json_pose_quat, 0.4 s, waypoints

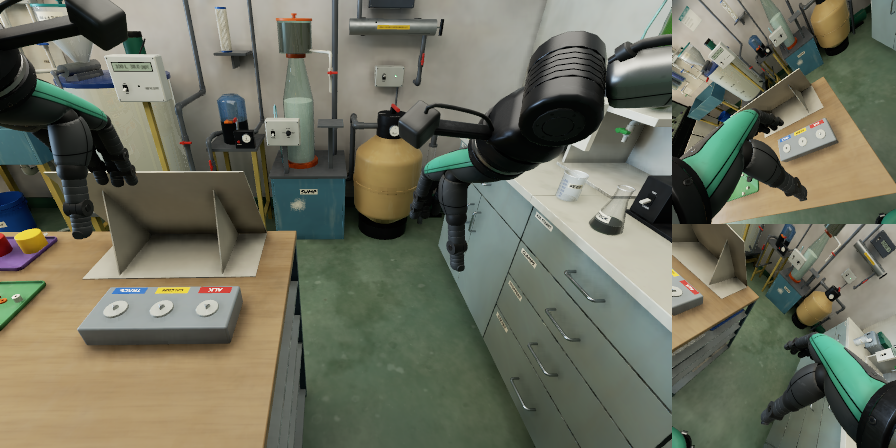R 436 -211 307, 0 0 -100, 100 0 0, 96, tips 15 -12 123, 21 106 124, 4 106 125, -13 107 122, -28 104 102. L 470 177 375, 0 0 -100, -100 0 0, 96, tips 15 12 123, 21 -106 124, 4 -106 125, -13 -107 122, -28 -104 102. Base. Head -10 30. Camera 111 -17 546, 83 -15 -54, -18 -98 1
{"right": {"position": [0.436, -0.211, 0.307], "rotation": [0.000, -0.707, -0.707, 0.001], "gripper": 0.096, "thumb": [0.015, -0.012, 0.123], "index": [0.021, 0.106, 0.124], "middle": [0.004, 0.106, 0.125], "ring": [-0.013, 0.107, 0.122], "little": [-0.028, 0.104, 0.102]}, "left": {"position": [0.470, 0.177, 0.375], "rotation": [0.001, 0.707, -0.707, -0.001], "gripper": 0.096, "thumb": [0.015, 0.012, 0.123], "index": [0.021, -0.106, 0.124], "middle": [0.004, -0.106, 0.125], "ring": [-0.013, -0.107, 0.122], "little": [-0.028, -0.104, 0.102]}, "base": [0.000, 0.000, 0.000], "head": [-0.178, 0.519]}

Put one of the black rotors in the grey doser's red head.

{"base": [0.009, 0.046, -0.002]}
